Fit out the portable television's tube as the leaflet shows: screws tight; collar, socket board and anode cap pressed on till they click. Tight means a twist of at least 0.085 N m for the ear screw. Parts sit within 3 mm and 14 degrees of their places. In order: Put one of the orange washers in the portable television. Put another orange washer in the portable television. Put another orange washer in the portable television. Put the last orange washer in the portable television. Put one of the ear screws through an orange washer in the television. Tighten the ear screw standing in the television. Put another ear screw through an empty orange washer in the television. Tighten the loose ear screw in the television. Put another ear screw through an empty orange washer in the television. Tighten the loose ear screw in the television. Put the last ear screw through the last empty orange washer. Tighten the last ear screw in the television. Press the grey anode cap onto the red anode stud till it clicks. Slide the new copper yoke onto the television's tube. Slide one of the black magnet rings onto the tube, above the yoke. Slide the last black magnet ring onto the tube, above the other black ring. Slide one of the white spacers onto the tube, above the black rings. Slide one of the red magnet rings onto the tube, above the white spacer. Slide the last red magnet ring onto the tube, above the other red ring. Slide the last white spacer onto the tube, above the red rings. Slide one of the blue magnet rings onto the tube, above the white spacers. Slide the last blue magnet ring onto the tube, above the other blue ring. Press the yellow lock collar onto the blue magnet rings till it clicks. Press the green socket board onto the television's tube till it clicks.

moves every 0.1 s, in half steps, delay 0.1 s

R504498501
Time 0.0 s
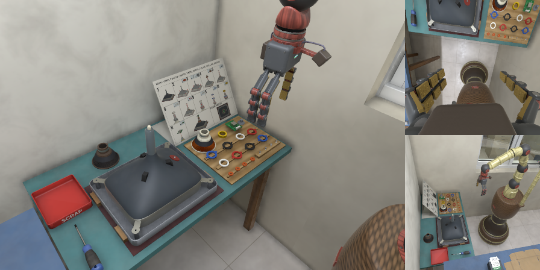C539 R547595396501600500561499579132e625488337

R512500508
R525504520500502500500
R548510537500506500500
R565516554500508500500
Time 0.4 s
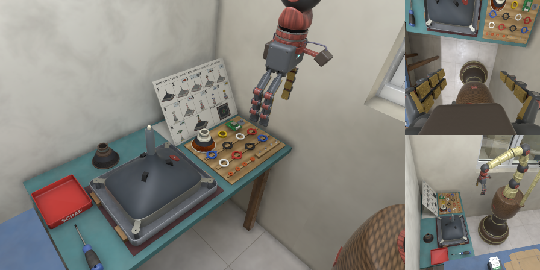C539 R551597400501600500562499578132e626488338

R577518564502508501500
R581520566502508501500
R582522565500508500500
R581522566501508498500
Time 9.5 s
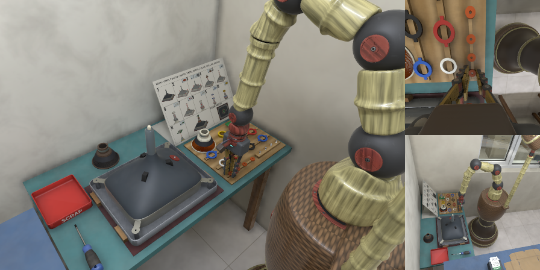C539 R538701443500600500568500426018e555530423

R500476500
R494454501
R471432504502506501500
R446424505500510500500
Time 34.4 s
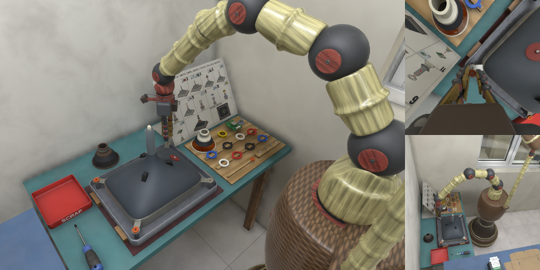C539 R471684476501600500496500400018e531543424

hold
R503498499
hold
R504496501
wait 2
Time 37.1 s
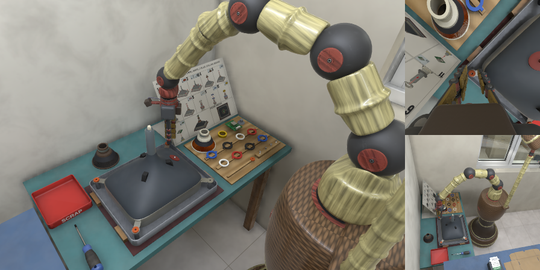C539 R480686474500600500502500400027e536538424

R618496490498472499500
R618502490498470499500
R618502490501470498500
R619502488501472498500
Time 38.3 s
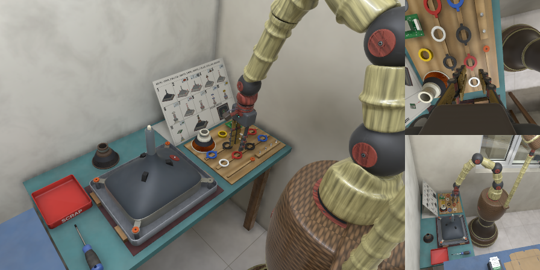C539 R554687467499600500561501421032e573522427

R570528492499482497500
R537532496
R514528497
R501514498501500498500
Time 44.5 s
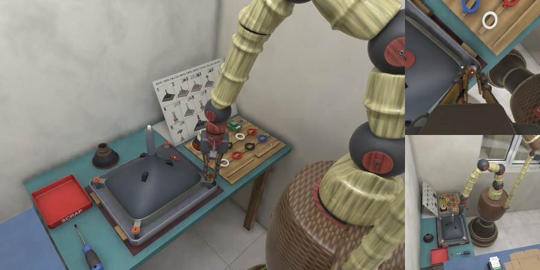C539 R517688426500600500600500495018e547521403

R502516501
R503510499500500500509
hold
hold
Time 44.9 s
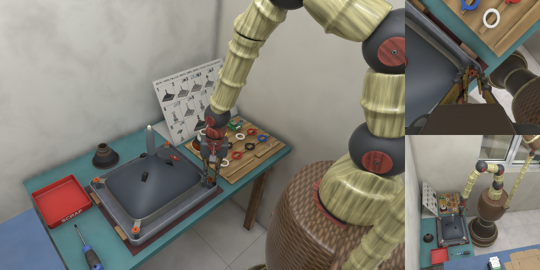C539 R517691426500600500600500495018e546523404

hold
hold
hold
hold
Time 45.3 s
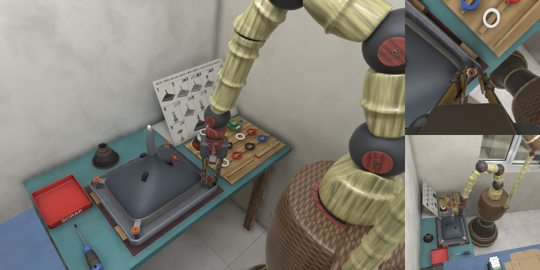C539 R517691426500600500600500495027e546523404

hold
R507478504
R515460510500498500500
R538456533500494500500
R564470555500492500493
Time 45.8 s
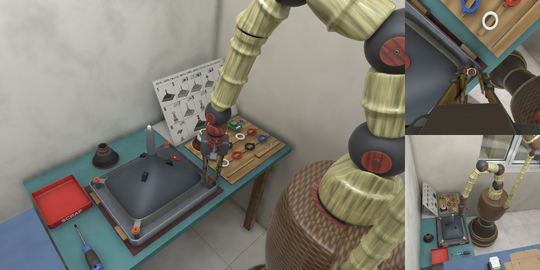C539 R519687427500600500600500496027e551519404

R581484574500490500500
R584492576500488500500
R584498576501488498500
R585498574501488498500
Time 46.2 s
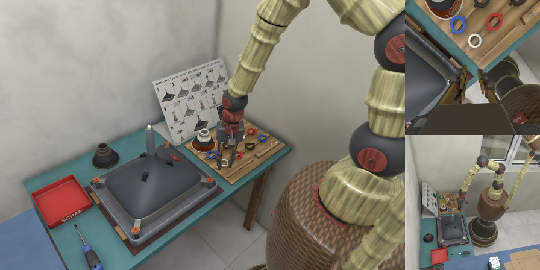C539 R534684442499600499600501504027e562517413

R585498574501488498500
R586498577502490497500
R584498576502490497500
R584498576502488497500
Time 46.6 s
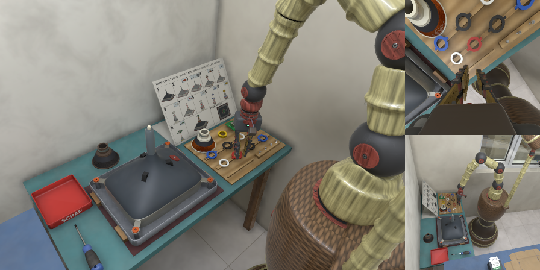C539 R553684459499600499599501512020e573518422

R585498574501488498500
R583502570501488498500
R566514559504492498500
R549528542502494497500
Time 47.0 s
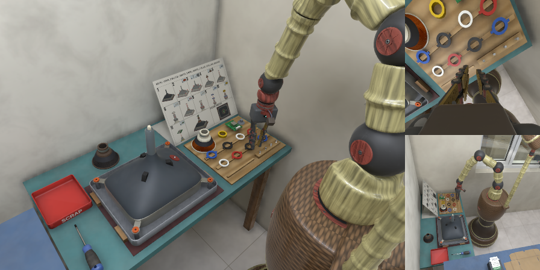C539 R569685473499600499598501520020e583521430

R524532521
R507526507501498498500
R501514498
hold
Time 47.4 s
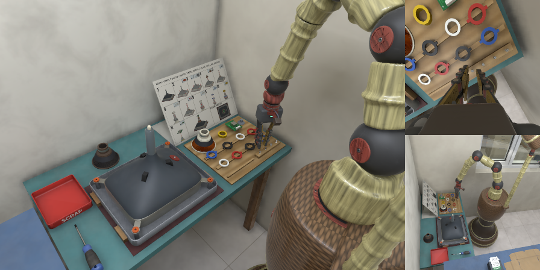C539 R572691476500600499598500521020e583526435

R501496498
hold
hold
hold
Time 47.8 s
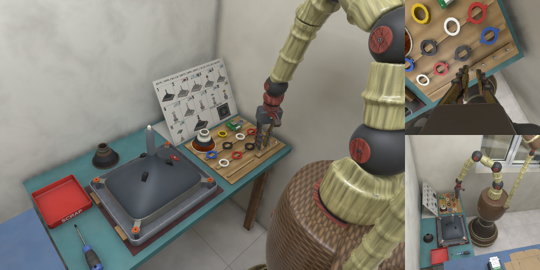C539 R572691476500600500598500521020e583526435

R498496496
hold
hold
hold
R501516496
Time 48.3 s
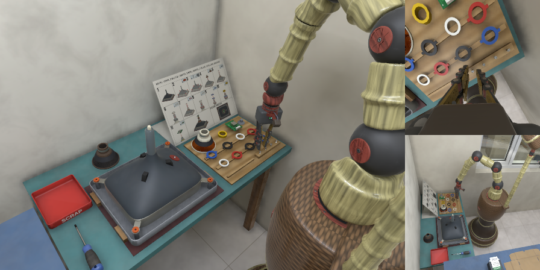C539 R572691476500600500598500521020e583526435

R501534496
R501538496
R501526498
R502512497
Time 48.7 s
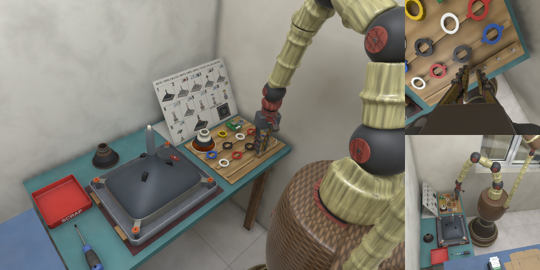C539 R572698476500600499598500521020e582531438

hold
hold
R499496497502500501480
hold
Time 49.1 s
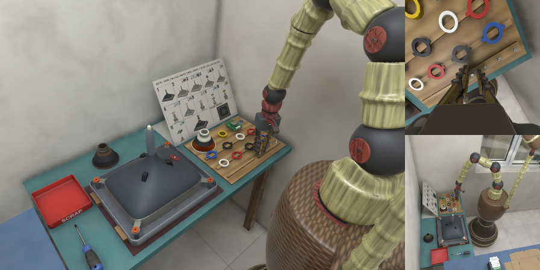C539 R572699476500600500598500521020e582531439

hold
R500496500
hold
hold
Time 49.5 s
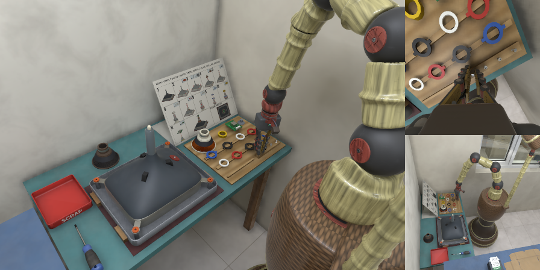C539 R572699476500600500598500521009e582531439

hold
hold
hold
hold
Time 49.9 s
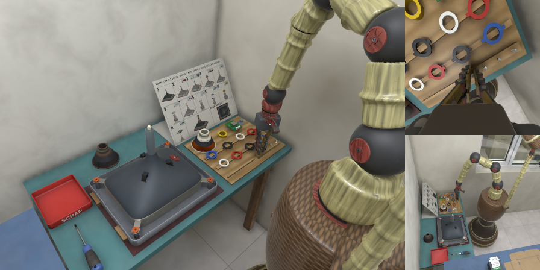C539 R572699476500600500598500521008e582531439

R499484497
R499470497
R497454498500498500500
R487446494500494500500
R457440488498482499500
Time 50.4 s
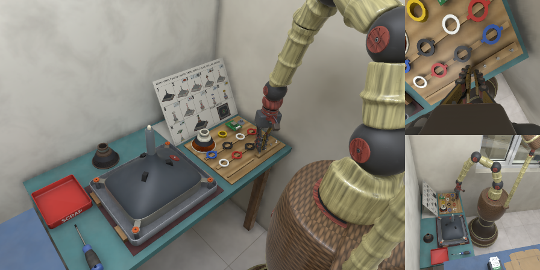C539 R572692476499600500597500522008e583526434

R426440481498472499500
R401448479500464500500
R393456476500460500500
R391462475499456502500
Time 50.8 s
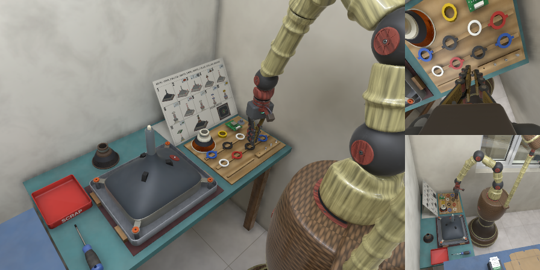C539 R556682472501600500591499542008e574519426

R390462477499456502500
R390462477499458502500
R391462475499458502500
R390460477499458502500
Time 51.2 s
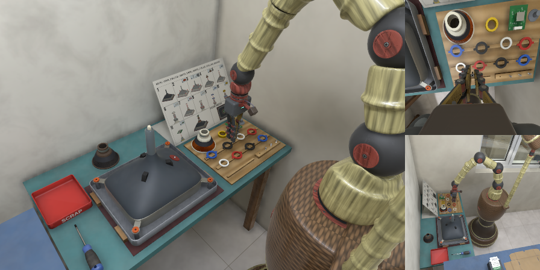C539 R534674468501600500574499567008e564517419

R391462475499458502500
R390462477499458502500
R393464476499456502500
R392462478499456502500
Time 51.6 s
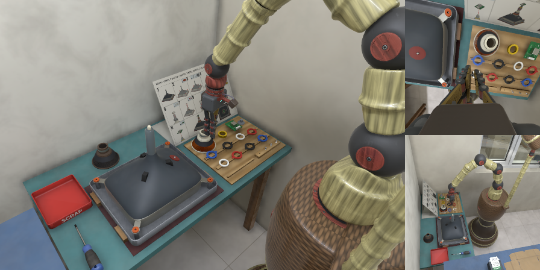C539 R511667464501600500551499586008e555516413

R392462478499458502500
R392462478499458502500
R393464476499458502500
R393466476501458503500
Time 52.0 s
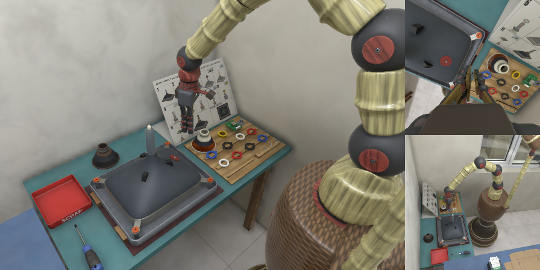C539 R486659459501600500519500598008e546518409

R393470476501458503500
R391478475499456502500
R391486472499456502500
R394494464499456502500
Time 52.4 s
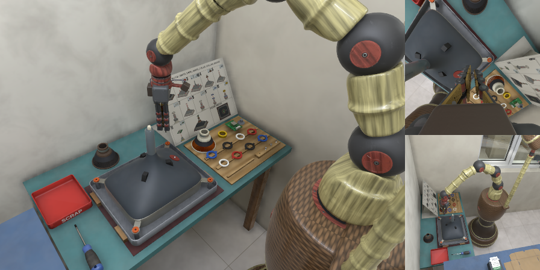C539 R463655454501600500488500599008e535524407

R398494455501456503500
R403496444501456503500
R408500436501458503500
R412512434499458502500
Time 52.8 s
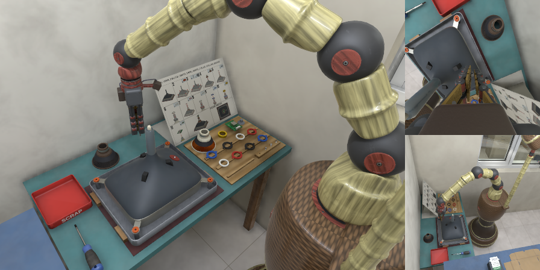C539 R442655443501600501458500591008e523532402

R415524433499460502500
R417540437499462502500
R423552439501464503500
R428562442499464504500
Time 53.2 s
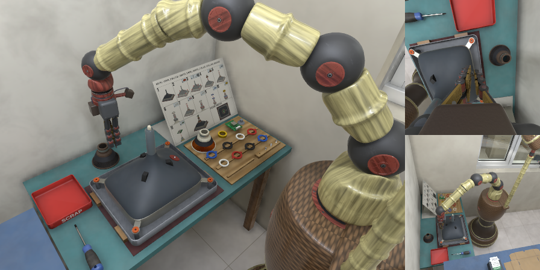C539 R424663430502600500435501576008e511544397

R435566446499468504500
R450566459499476502500
R466562472499482502500
R485548487
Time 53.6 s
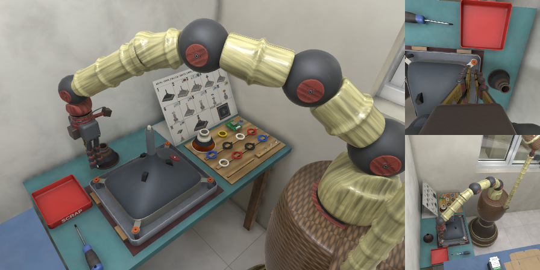C539 R412677421502600500422501562008e503560393

R498532496
R504512501
hold
hold
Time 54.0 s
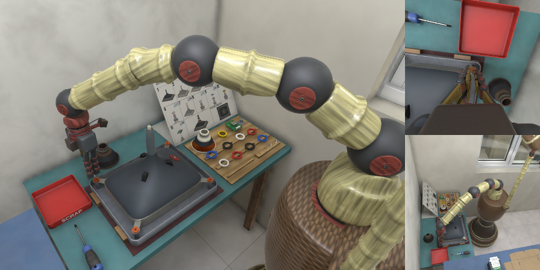C539 R412682420500600500421500561008e502563393

hold
hold
R503496502
R505496503
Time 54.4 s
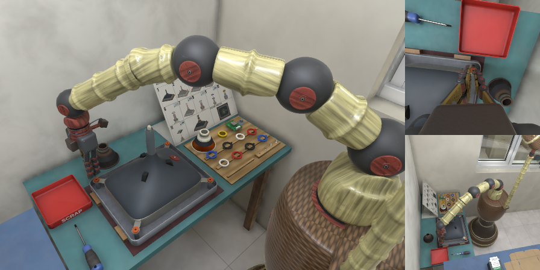C539 R412682420500600500421500561008e502563393

hold
hold
hold
R503502499
R502510501
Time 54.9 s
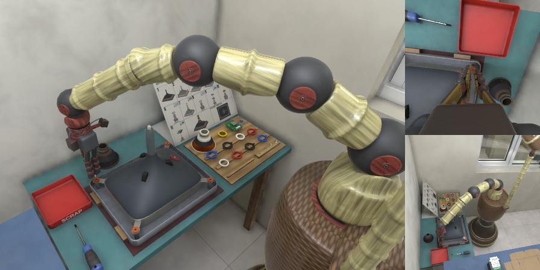C539 R412682421500600500421500561008e502563394

R502514501
R502514501
R504512501
R504510501
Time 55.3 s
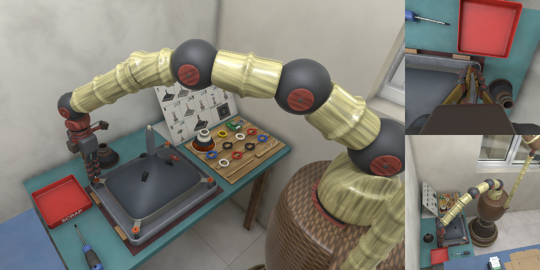C539 R412686421501600500421501561008e501566394

R503510499
R503510499
hold
hold
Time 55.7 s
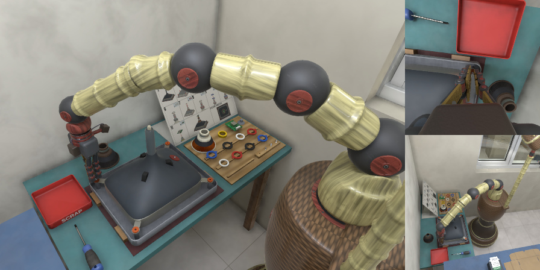C539 R412689421500600500421500561008e501568394

hold
hold
hold
R503500499
R504504498
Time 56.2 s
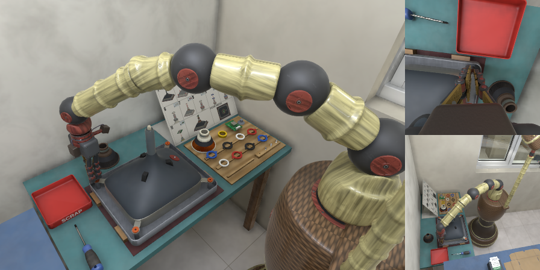C539 R412689421500600500421500561008e500568394

R504508498
R503506499
hold
R502502497500506500500
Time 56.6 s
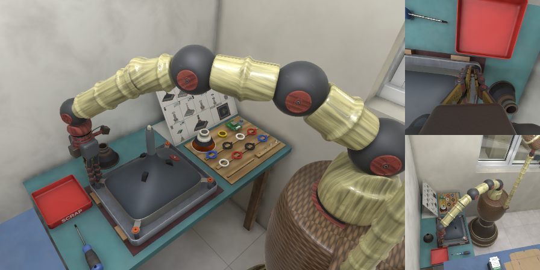C539 R412690421500600500421500562008e500569394

R501504498500546500500
R499504502499588502500
R499504504499612502500
R499504504499616502500
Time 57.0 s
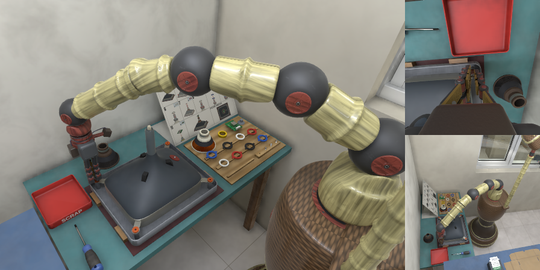C539 R411690421500600500451500587008e500570394

R501504506499616502500
R501504506499618502500
R504504505499618502500
R504504505499618502500
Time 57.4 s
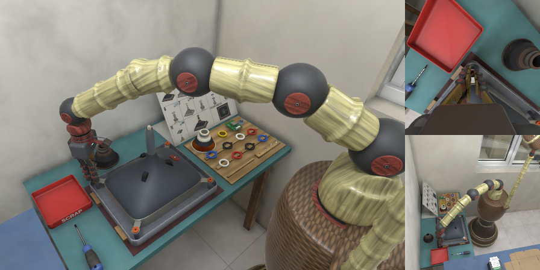C539 R411690423500600500541500591008e500570395

R507504504499618502500
R507504504499618502500
R508504503499618502500
R509504501499618502500
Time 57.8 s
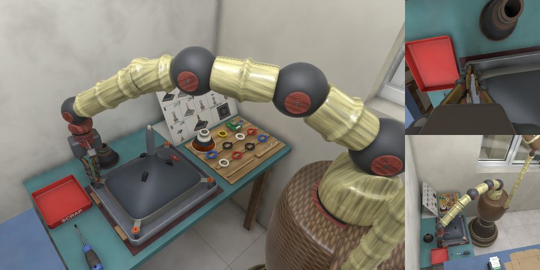C539 R412690424500600500595500532007e500570395

R509504501499618502500
R510504499500618500500
R510504499500618500500
R509504497500616500500
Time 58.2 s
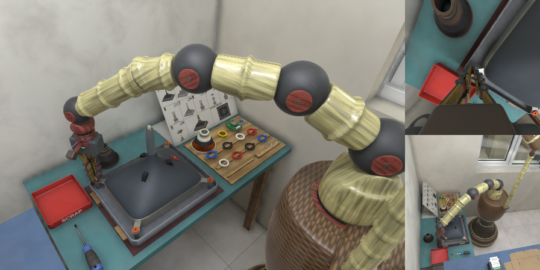C539 R413690423500600500588500452007e501568395

R509504497499616502500
R508504496499618502500
R506504494497618501500
R506504494498610499510
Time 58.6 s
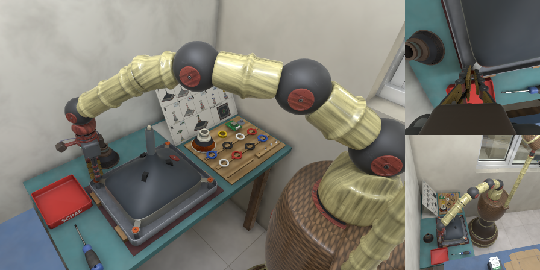C539 R414690423499600500535500406007e501567395

R505502496498572499507
R504502498500530500500
hold
hold
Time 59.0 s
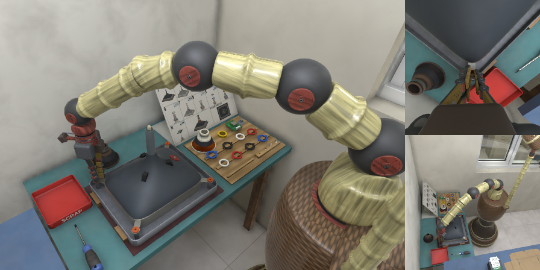C539 R414690422500600500493500400013e501566395

hold
R504502501500492500500
R503502502500452500500
R502500504500406500500
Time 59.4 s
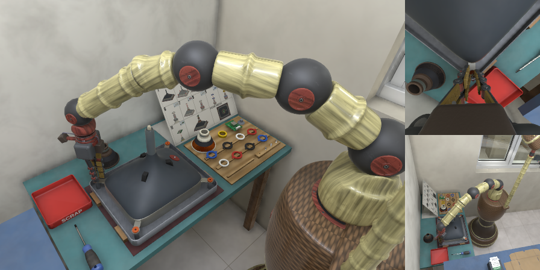C539 R414691422500600500506500400014e501567395

R498494506500380500500
R498494506500376500500
R498494503502376501500
R499494502502376501500
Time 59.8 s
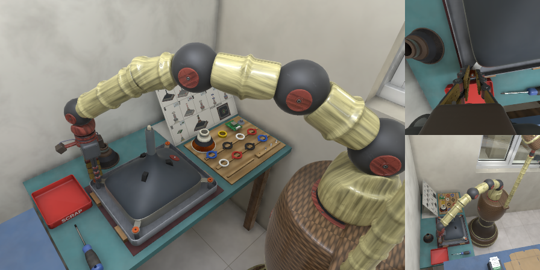C539 R413691423500600500572500431015e501568395

R499496497502374501500
R499496497500374500500
R499496497500376500500
R501496498500376500500
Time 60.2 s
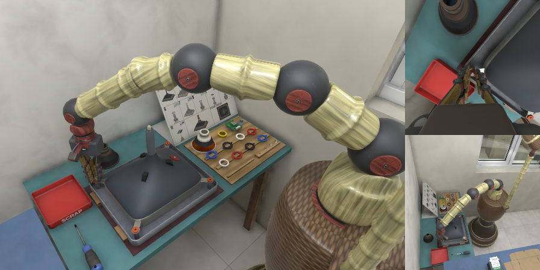C539 R413691423500600500599500513015e501568395

R502496497502376501500
R505496496502376501500
R505496496502374501500
R506496499500374500500
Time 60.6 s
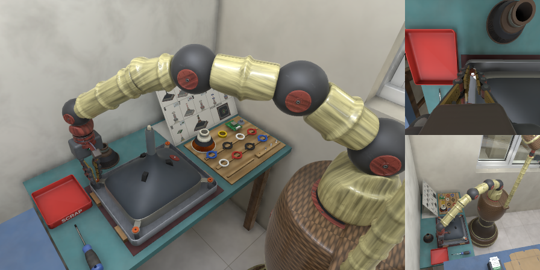C539 R413691422500600500553500585015e501568395

R504496501500376500500
R506496502502376501500
R506496502502376501500
R506496502502376501500
